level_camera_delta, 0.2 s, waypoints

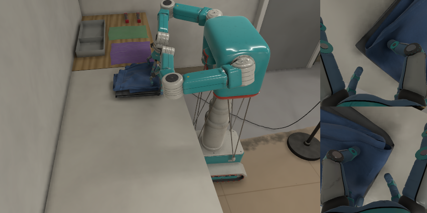R -31 885 1299, -21 98 6, 94 22 -26, 70, tips 0 -41 123, 96 0 109, 0 42 123, -91 0 113. L -4 886 1117, -20 98 -2, -97 -20 -11, 71, tips 0 42 123, 96 0 108, 0 -42 123, -96 0 109. Base. Camera 946, 0 69 72, 100 0 0

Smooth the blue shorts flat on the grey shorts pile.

R506500498500500497499t500501500i500500500m500500500r497500497 L506500501501500496499t500500500i500500500m500500500r499500498 B500500500
